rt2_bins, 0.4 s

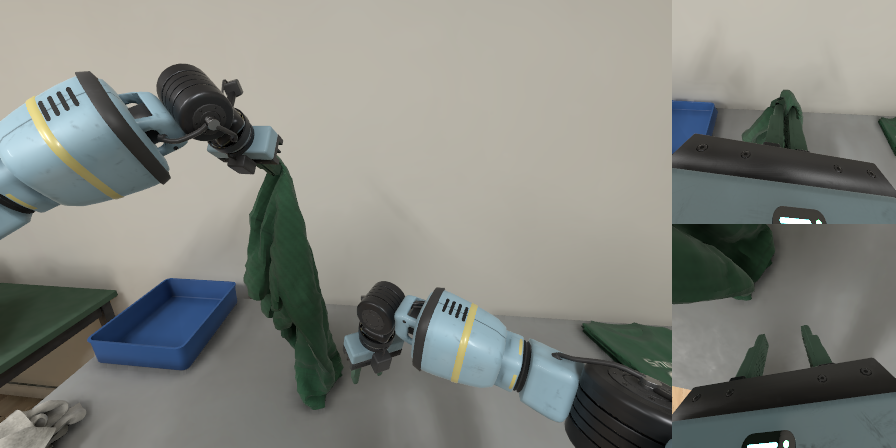R 548 -17 171, 18 9 -98, 44 -90 0, 47. L 644 192 599, 85 -15 -51, -18 -98 0, 4. Base. Head 6 20. Camera 120 9 674, 93 9 -34, 10 -100 0

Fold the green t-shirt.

0 132 144 108 122 137 125 146 138 149 114 128 131 129 241 128 128 128 128 128
